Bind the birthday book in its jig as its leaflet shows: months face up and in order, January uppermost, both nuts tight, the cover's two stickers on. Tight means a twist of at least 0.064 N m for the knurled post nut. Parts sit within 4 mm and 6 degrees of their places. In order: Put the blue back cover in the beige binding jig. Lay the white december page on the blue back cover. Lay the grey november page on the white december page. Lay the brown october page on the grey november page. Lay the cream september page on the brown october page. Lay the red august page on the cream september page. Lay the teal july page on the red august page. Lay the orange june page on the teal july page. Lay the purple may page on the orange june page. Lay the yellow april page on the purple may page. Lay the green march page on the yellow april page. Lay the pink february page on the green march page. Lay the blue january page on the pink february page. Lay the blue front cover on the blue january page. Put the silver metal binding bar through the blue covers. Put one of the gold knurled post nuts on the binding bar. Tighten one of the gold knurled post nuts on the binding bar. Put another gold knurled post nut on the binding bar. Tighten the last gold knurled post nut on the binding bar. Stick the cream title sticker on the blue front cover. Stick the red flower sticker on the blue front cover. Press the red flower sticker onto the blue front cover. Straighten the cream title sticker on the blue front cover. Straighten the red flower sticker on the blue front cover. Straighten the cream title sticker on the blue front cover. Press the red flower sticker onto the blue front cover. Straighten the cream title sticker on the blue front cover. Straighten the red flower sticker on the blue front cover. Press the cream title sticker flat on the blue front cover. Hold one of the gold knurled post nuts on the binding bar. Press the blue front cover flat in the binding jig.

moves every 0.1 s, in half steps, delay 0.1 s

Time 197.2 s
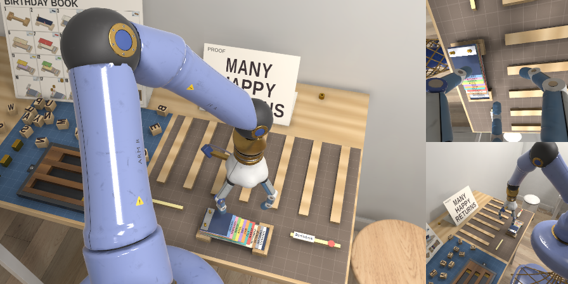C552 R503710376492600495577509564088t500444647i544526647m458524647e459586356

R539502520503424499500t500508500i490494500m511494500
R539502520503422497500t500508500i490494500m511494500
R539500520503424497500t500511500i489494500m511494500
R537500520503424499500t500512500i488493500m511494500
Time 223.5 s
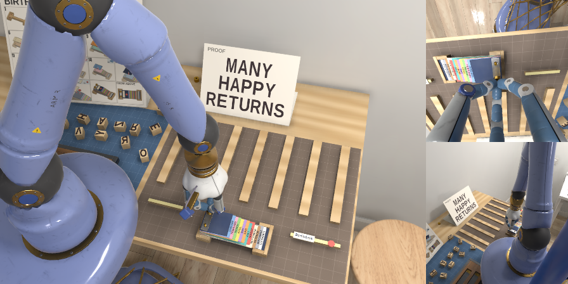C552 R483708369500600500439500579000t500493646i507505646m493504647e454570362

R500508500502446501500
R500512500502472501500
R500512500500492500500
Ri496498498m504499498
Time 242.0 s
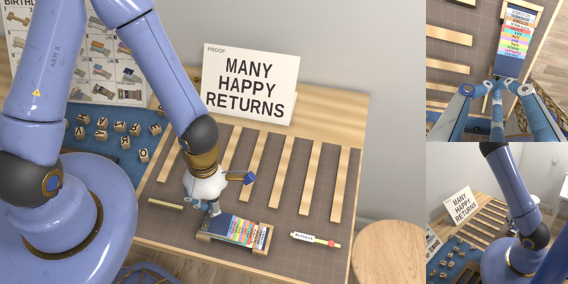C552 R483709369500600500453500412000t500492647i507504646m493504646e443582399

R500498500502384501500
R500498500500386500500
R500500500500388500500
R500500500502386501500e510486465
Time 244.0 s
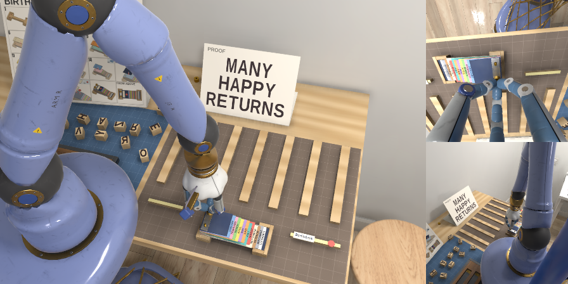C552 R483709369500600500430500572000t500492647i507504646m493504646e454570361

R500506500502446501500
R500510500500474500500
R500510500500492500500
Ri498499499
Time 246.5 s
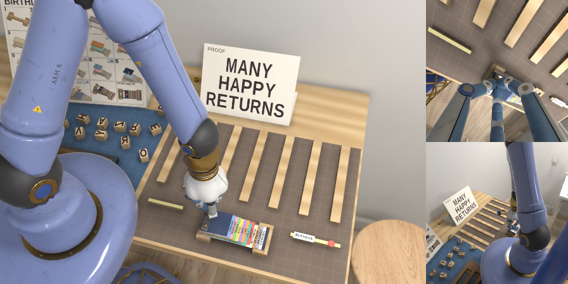C552 R483710369500600500593500462000t500491647i509501645m497503645e450574381

R498522504497610501500i489506500m498497500
R499522502500610500500t500505498i486507499m496497500
R498522499500610500500t500506497m495497500e507530542
R496520498499610502500t500505498i487507499
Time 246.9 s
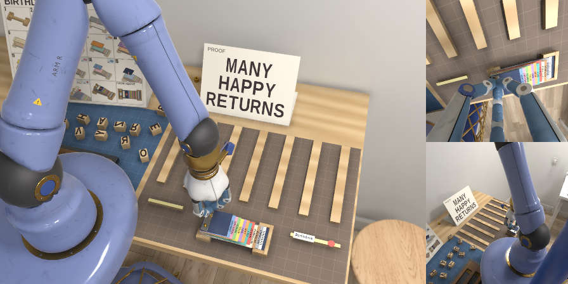C552 R484710369501600501536500407000t500491647i507500645m495503645e448577388

R494520500499610502500t500504498i488508499m499499500
R494520498499608502500t500504498i490509500
R492520499499608502500t500504498i492510501m501500501
R494520500499600502500i494512502
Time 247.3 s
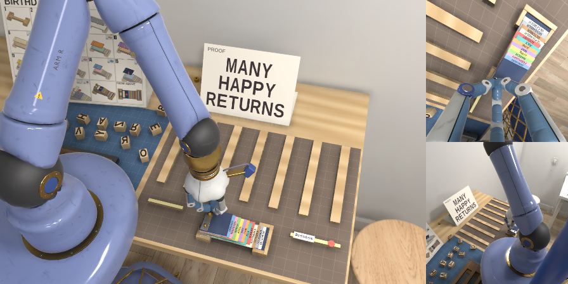C552 R484710369501600500457501410000t500489648i505498644m494503644e446581396

R494520500499588502500i497513503
R494518500499578502500i500515504
R496518500499568502500i502517504e506528528
R496518500499558502500i505518505
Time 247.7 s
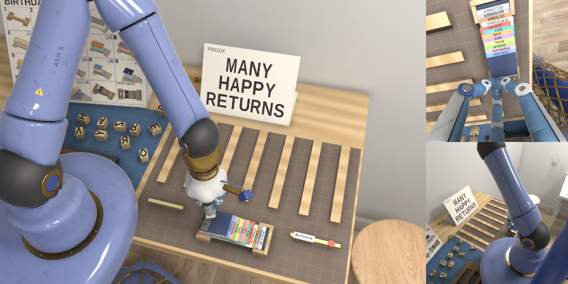C552 R484711369500600501412501453000t500489648i506498644m495503644e444584401

R496518500497548501500i506519506
R496518498499530502500m498500503
R498518499500512500500i504517505
Ri502516505m498499503
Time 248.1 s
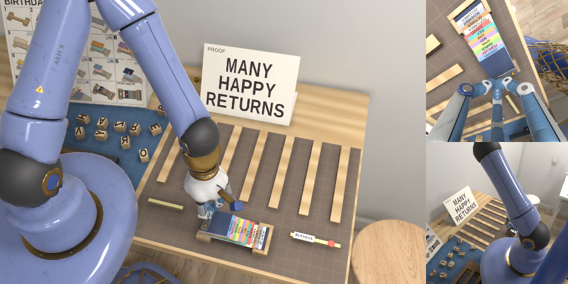C552 R483711369500600500402500478000t500490647i507499644m496503644e444586404

Ri500515505m498498503
R498516499i498514504m498497503
R498506499i496513503
R498496499499498502500
R499494502499482502500i498501500m499501500
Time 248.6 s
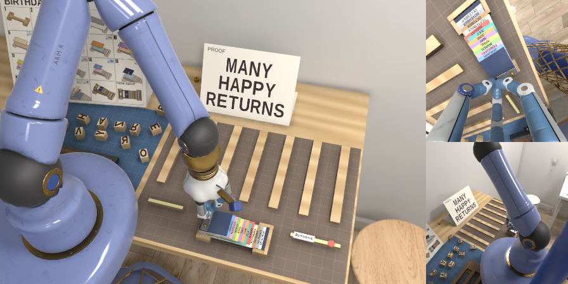C552 R483710369500600500402500479000t500490647i507502645m495502645e443586404

R499494502500462500500
R500494500501434498500
R500498500500410500500
R502500501500400500500
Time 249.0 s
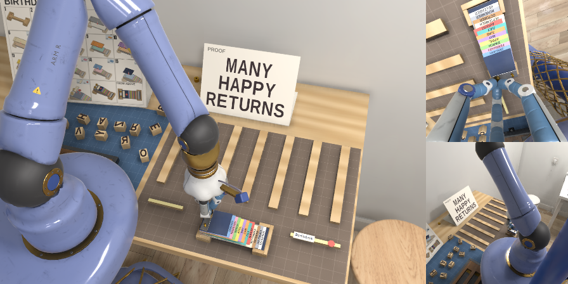C552 R483709369500600500413500450001t500491647i507505647m494504646e443583401

R502500501502398501500e510482470
R501500498502398501500
R500500500500398500500
R500500500500398500500
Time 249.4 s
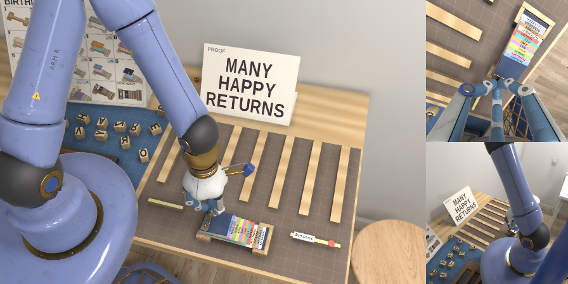C552 R483709369500600500464500407000t500492647i507505647m494504646e445579394

R500500500502402501500
R500504500502424501500
R500508500500446500500
R500510500500472500500
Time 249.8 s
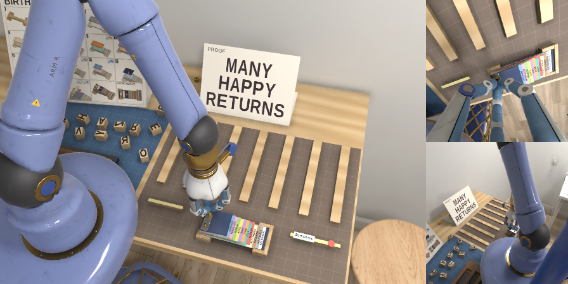C552 R483709369500600500542500409000t500492647i507505647m494504646e447575386

R500510500
Ri497497498
Ri496496498
Ri495495498m502499500
Ri494495497m504499499
R497508501499508502500i493494497m505499499
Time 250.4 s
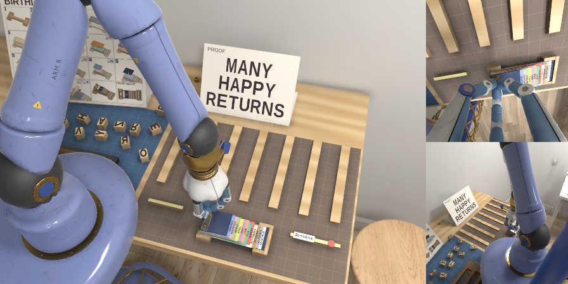C552 R483710369501600500553500415000t500491647i507504646m493503646e449575385

R497510501499546502500i492494497m506500499
R497512501500584500500i491494496m507500499
R497516501500602500500i490495496m505500499
R497518501499606502500i490497495m502500499e503530545
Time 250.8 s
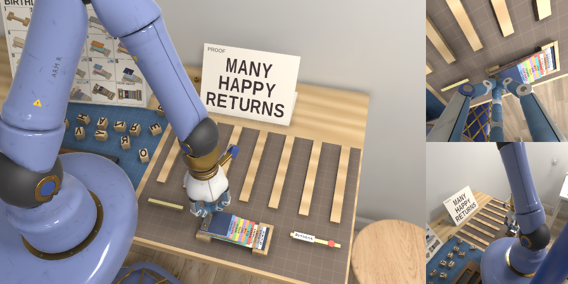C552 R483710369500600500532500405000t500491647i506502646m494503646e448577388

R498520504499606502500i488500495m500500499e503532545
R497520503500604500500i488504495m499500500e505532541
R497520503500596500500i487507496m499499501e505530535
R497518503499588502500i488508497m498497502e505528530
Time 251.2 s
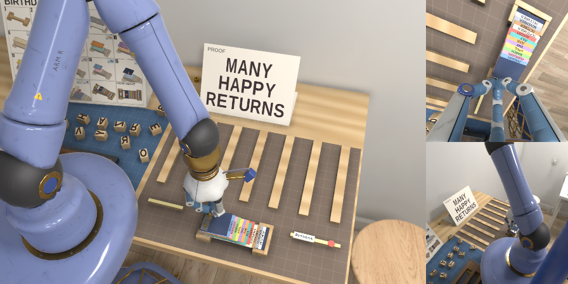C552 R484710369501600500448500415000t500490647i506500644m495504644e446581396

R497518503499578502500i489508498m498495502e505526526
R497518503500568500500i490509500m498493502e505524524
R497518503500558500500i492510501m498491501
R496518505500548500500i494511502m497490501
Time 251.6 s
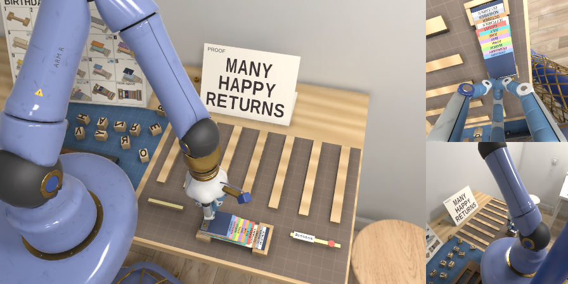C552 R484711369500600500409500458000t500490647i506499644m496504644e445584401

R498518506500530500500i495512502m496489501
Ri496513503m495489501
Ri497513503m493489502
Rm491490502
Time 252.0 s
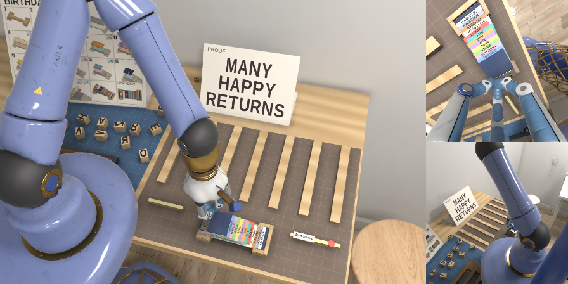C552 R483710369501600500402501479000t500489647i506499644m497503644e444585402

R498518504i498514504m490491503
R498512504
R498504504
R498500504i499506500m499500500
R498496504i498505499m502503499
R499488502i499502498
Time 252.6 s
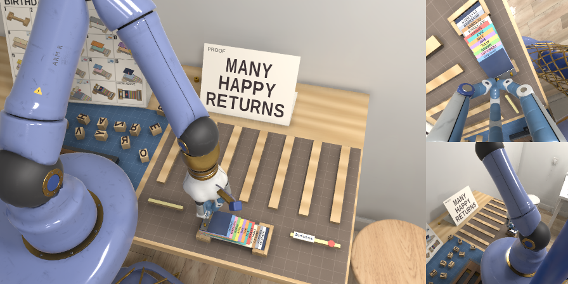C552 R483710369500600500402500479001t500489647i505505646m493500646e443584402

R500484500i499498499
R500490500i499496499
hold
hold
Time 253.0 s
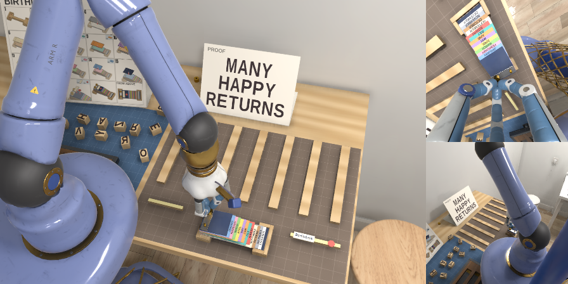C552 R483707369500600500402500479001t500492647i507506646m494504646e441583402

hold
R497496512500490500500t500494500i505502501m494504501
R493494523500476500500t500488500i510505501m489506501
R487496538499458502500t500486500i512507500m487507500
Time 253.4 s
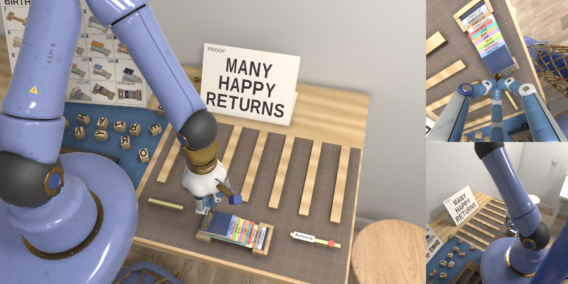C552 R483707370500600500403500476002t500491646i508505646m493504646e440582402

R484500550501442503500t500491500i509505500m491505500
R484502554502432501500
R485502552500430500500
R486500550500428500500
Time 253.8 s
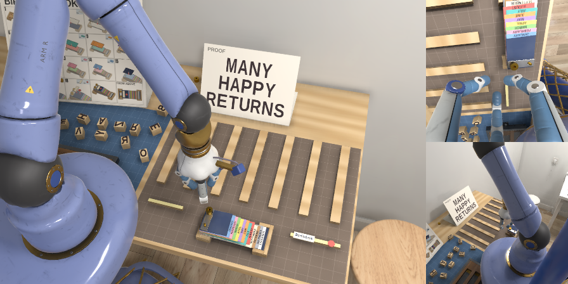C552 R479707382500600500425500434029t500477647i519511647m480511646e434580401

R485500548502426501500
R486502544502426501500
R487502542502426501500
R487500542502426501500
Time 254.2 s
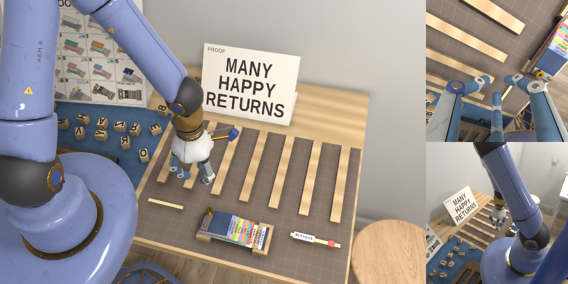C552 R476707391500600499465500406030t500477647i520511647m480511646e431577400

R487500542502424501500e490496498
R488500540500424500500e494498500
R488500540500426500500e498496495
R489500539502424501500e500496494
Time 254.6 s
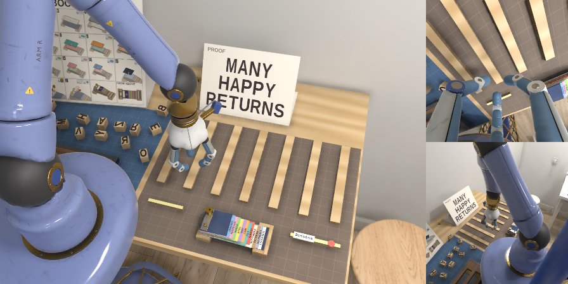C552 R473707401500600499530499405030t500477647i520511647m480511646e429576399

R489502539502424501500
R488500540502424501500
R489500539499426502500
R489500539499426502500
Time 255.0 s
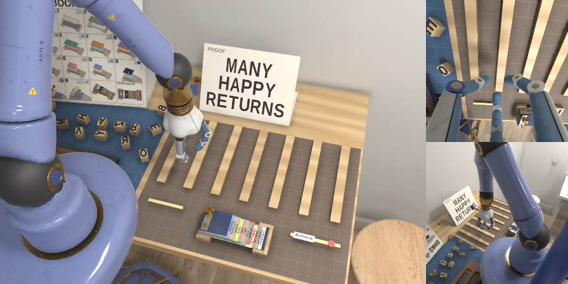C552 R470707410500600500578500438030t500477647i520511647m480511646e429576398

R489502539502426501500
R488500540502424501500
R488500540502424501500
R487502542502426501500
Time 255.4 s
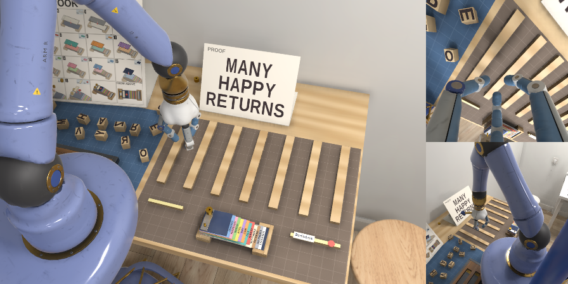C552 R467707418500600500599500484030t500477647i520511647m480511646e429576398

R487502542500426500500
R486500544500426500500
R486500546502426501500
R485500548501426503500
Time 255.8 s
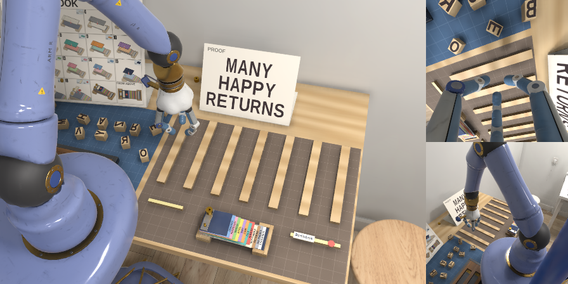C552 R464708429500600500588500547030t500477647i520511647m480511646e430577399

R486500550500430500500
R484502554500430500500
R480502559502434501500
R478502569502450501500
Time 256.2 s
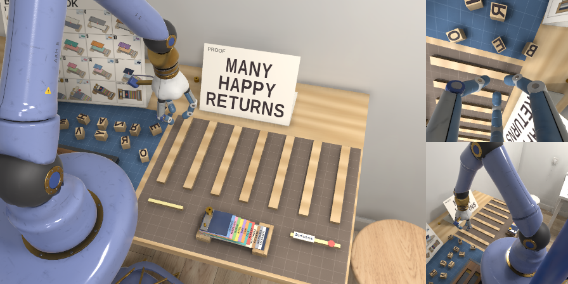C552 R460708440500600499550500587030t500477647i520511647m480511646e432579402

R478504575500466500500
R482508560500482500500
R487512536
R495510517
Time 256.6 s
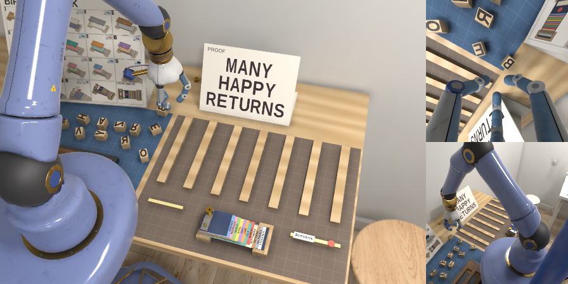C552 R456709454500600499529501596030t500477647i520511647m480511646e431584408

R497506507
R498502504
hold
hold
R508502518
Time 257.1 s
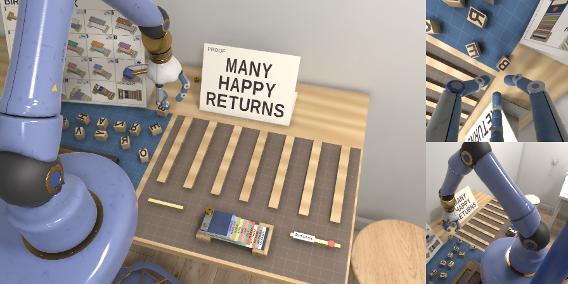C552 R455711456500600500530500596030t500477647i520511647m480511646e431586409

R514504540
R521508560
R526510578e506552539
R532512586
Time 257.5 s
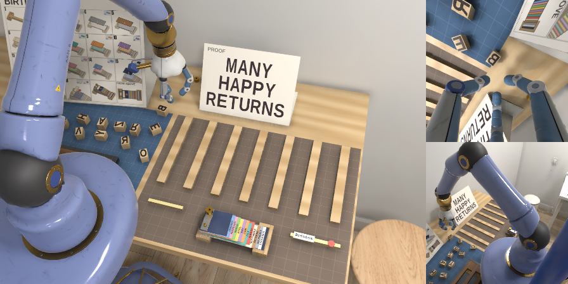C552 R458712464500600499530501596030t500477647i520511647m480511646e432591414

R533514589502500496500
R538516582505500489500
R538518572505500483500
R533516552504500484500
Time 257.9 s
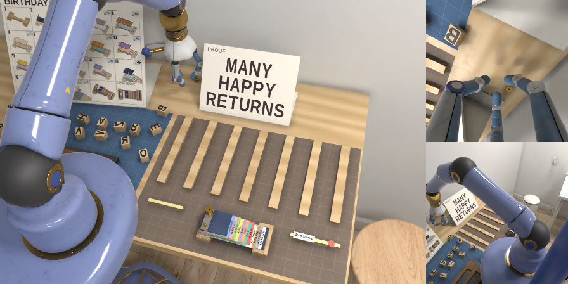C552 R464714481501600499530500596030t500477647i520511647m480511646e433606423

R526512532502500490500
R517508516502500494500
R510504508
hold
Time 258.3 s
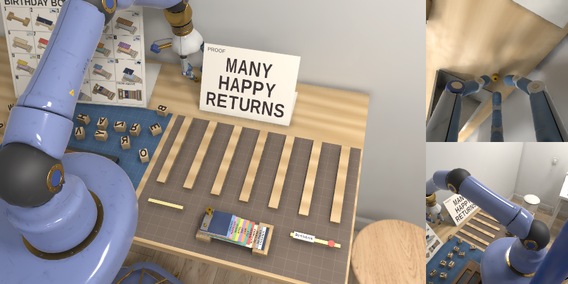C552 R470717491510599500529497596030t500477647i520511647m480511646e433615427

hold
R500500500
hold
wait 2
R499508493498500504500
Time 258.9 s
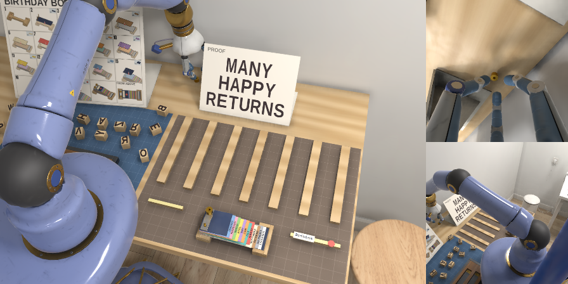C552 R471718492511599501529495595030t500477647i520511647m480511646e434616427

R496520488499500508500
R499524491500500511500
R503522497500500511500
R503520499499500508500
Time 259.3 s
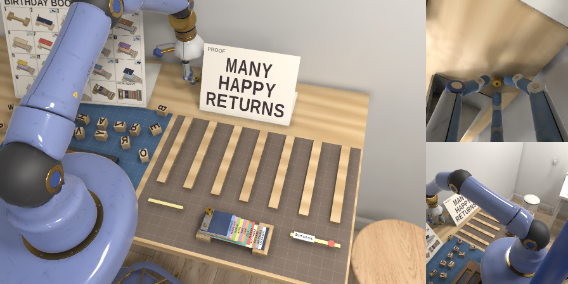C552 R471722490505600501530498595030t500477647i520511647m480511646e436617427

R501516498
R500508500
hold
hold
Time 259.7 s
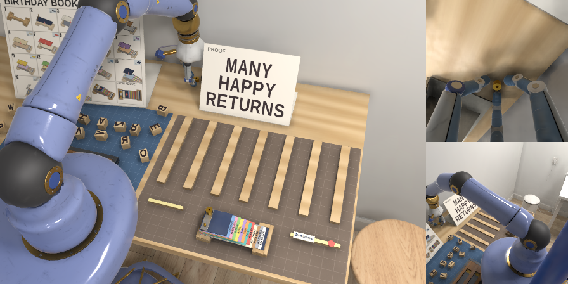C552 R471724490502600500530499596030t500477646i520511646m480511646e439620427

R500504500500500500500t500504500i497498500m504498500
R500502500
Rt500504500m504498500
Rt500504500i497498500m504498500
Rt500504500i497498500m504498500
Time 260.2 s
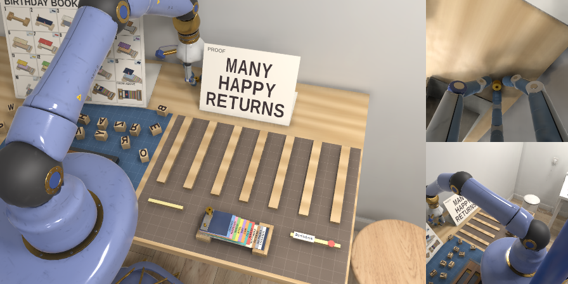C552 R471724490502600500530499596023t500481646i517510646m483510646e439620427

Rt500504500i497498500m504498500
Rt500504500i497498500m504497500
Rt500504500i497498500m504497500
Rt500502500i496498500m502499500
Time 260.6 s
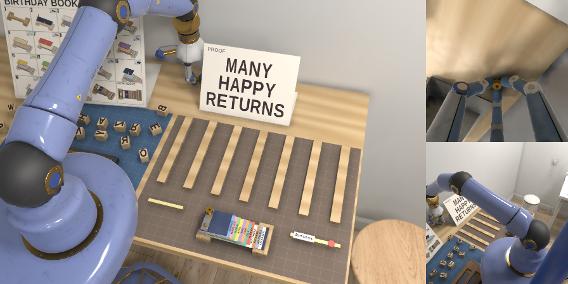C552 R471724490502600500530499596015t500485646i514508646m488507647e439620427

Rt500502499i498499499m503498498
Rt500505498i494497497m507496496
R501502498t500508495i490495494m511494493
Rt500508496m511494494
